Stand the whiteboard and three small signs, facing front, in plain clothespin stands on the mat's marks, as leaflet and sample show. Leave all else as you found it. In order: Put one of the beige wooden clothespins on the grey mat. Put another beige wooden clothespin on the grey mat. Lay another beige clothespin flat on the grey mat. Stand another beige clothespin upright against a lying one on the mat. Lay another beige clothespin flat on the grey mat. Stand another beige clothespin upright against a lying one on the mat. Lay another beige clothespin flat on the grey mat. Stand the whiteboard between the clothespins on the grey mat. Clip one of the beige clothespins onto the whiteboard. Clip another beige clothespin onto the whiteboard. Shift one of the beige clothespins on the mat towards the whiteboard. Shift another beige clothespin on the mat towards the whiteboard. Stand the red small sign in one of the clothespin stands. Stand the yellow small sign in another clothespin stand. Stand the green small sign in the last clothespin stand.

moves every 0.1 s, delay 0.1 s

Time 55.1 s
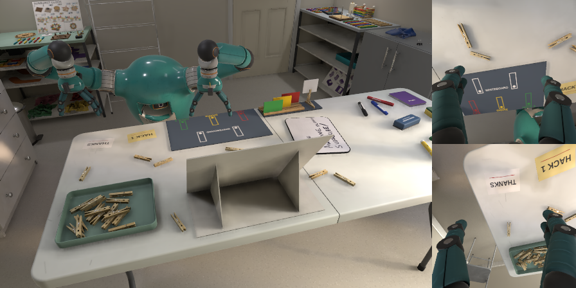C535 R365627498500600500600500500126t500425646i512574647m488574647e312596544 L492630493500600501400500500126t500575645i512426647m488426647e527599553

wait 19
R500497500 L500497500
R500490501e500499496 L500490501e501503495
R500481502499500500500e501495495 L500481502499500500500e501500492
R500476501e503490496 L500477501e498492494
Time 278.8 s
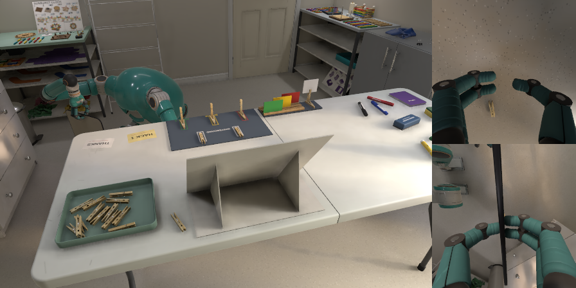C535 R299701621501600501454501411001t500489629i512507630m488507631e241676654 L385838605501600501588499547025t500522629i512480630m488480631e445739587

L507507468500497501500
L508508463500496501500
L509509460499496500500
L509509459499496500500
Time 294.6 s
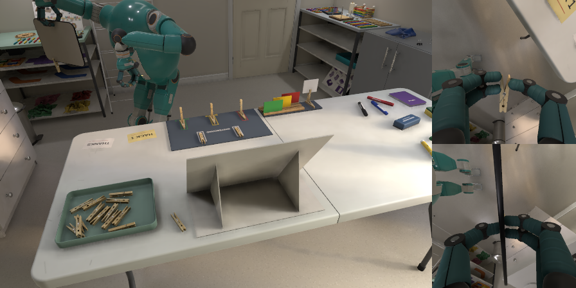C535 R300573621500600500454500411001t500489630i512507630m488506631e262541680 L391637583500600499449500414010t500515629i512489630m488488630e464592590

hold
hold
hold
hold
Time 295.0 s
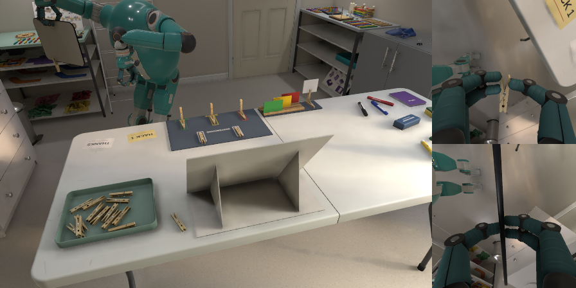C535 R300573621500600500453500412001t500489630i512507630m488507631e262540681 L391636583500600500453500412010t500515629i512489630m488488630e464589590

hold
Le500490499
Le504478500
L500499500e502473500
Le502473501
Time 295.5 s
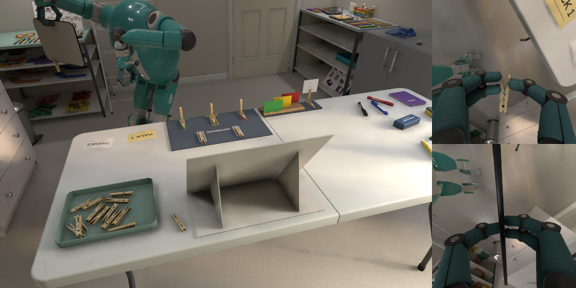C535 R300573621500600500453500411001t500489630i512507630m488507631e262540680 L391636583500600500453500412010t500515629i512489630m488488630e465585590

Le501477501
Le502477502
Le501479502
Le500480502
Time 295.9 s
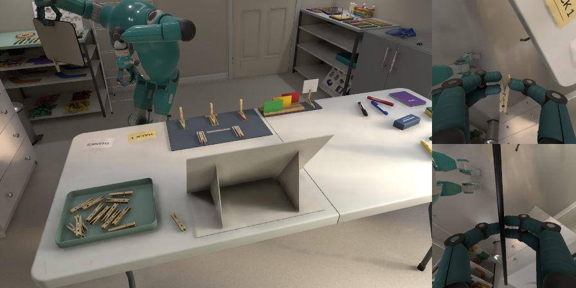C535 R300573621500600500453500412001t500489630i512507630m488507631e262540680 L391636583500600500453500412010t500515629i512489630m488488630e465575590

Le498483501
Le499484501
Le499485501
Re500499501 Le498485502
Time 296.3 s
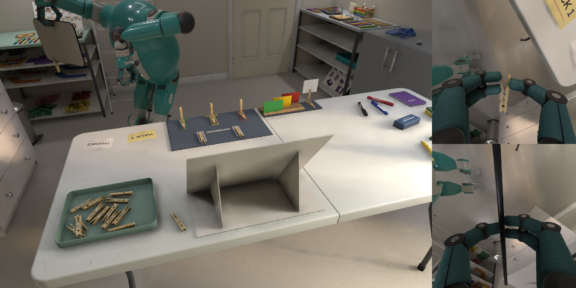C535 R300573621500600500453500411001t500489630i512507630m488507631e262540681 L391636583500600500453500412010t500515629i512489630m488488630e464565591

Le497485502
Le497487502
Le496486502
Le496486502
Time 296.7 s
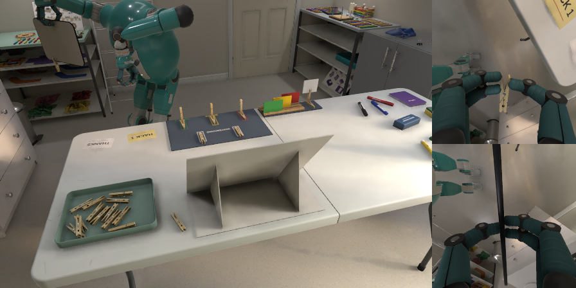C535 R300573621500600500453500411001t500489630i512507630m488507631e262540680 L391636583500600500454500411010t500515629i512489630m488488630e463559592

Le495486502
L500500500e496486502
Le494485502
hold
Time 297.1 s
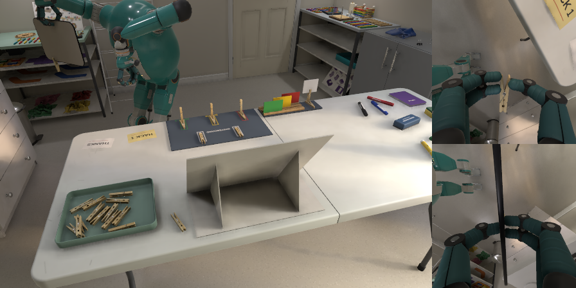C535 R300572621500600500453500412001t500489630i512507630m488507631e262540681 L391636583500600500453500411010t500515629i512489630m488488630e461554592

Li500503499e498495501
hold
hold
hold
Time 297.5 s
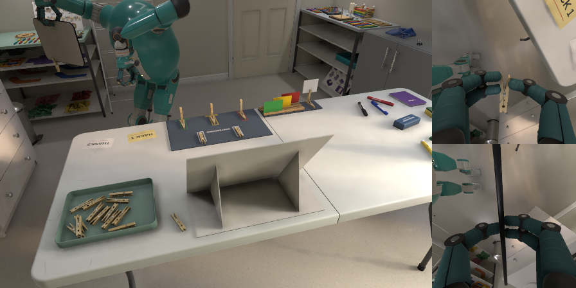C535 R300573621500600500453500411001t500489630i512507630m488507631e262540680 L391636583500600500454500411010t500515629i512488631m488488630e460551593

hold
hold
B500502500
B500505501
B501508501
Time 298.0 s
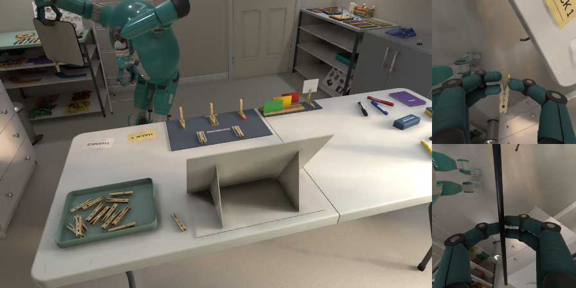C535 R300573621500600500453500411001t500489630i512507630m488507631e262540680 L391636583500600500454500411010t500515629i512488631m488488630e460551593

B501511501
B501513501
B501516501
B501518502
